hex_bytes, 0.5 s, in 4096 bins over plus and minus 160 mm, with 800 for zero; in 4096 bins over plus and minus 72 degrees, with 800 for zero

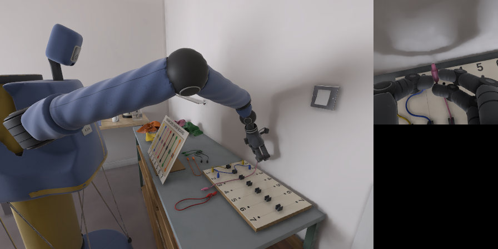R 391 455 859, 38 91 16, 15 11 -98, 1, tips 0 -15 159, 15 13 160, -15 4 159. Base. Camera 566, 0 29 96, 100 1 0

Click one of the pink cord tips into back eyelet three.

66F6BF88882878DB68FFF800800800800800800800800800800800800
